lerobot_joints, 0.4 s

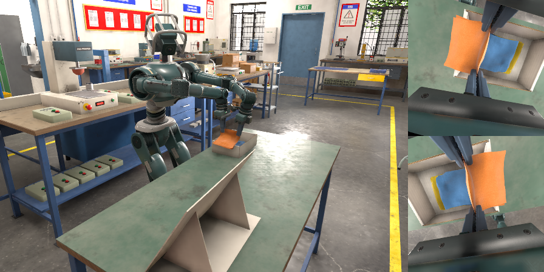R joints 94 15 -103 97 -93 77 -97, 436 0 123, 9 0 -100, -1 -100 0, 4. L joints 86 -2 -94 45 99 -93 -134, 536 -3 123, -20 0 -98, 1 100 0, 3. Torso joints 401. Base. Camera 1139 -1336 621, -50 80 -33, 85 53 1
{"right_j1.pos": 93.7, "right_j2.pos": 14.6, "right_j3.pos": -102.6, "right_j4.pos": 96.8, "right_j5.pos": -92.9, "right_j6.pos": 77.0, "right_j7.pos": -97.1, "right_grip.pos": 3, "left_j1.pos": 86.2, "left_j2.pos": -1.7, "left_j3.pos": -93.9, "left_j4.pos": 44.6, "left_j5.pos": 98.7, "left_j6.pos": -92.7, "left_j7.pos": -134.1, "left_grip.pos": 3, "t1.pos": 401.5, "forward.pos": 0.0, "left.pos": 0.0, "turn_left.pos": 0.0}

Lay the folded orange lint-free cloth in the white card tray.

{"right_j1.pos": 91.5, "right_j2.pos": 9.9, "right_j3.pos": -104.3, "right_j4.pos": 92.4, "right_j5.pos": -94.2, "right_j6.pos": 75.1, "right_j7.pos": -96.2, "right_grip.pos": 3, "left_j1.pos": 84.1, "left_j2.pos": 2.4, "left_j3.pos": -94.5, "left_j4.pos": 48.4, "left_j5.pos": 97.4, "left_j6.pos": -90.6, "left_j7.pos": -134.6, "left_grip.pos": 3, "t1.pos": 404.5, "forward.pos": 0.0, "left.pos": 0.2, "turn_left.pos": 0.0}
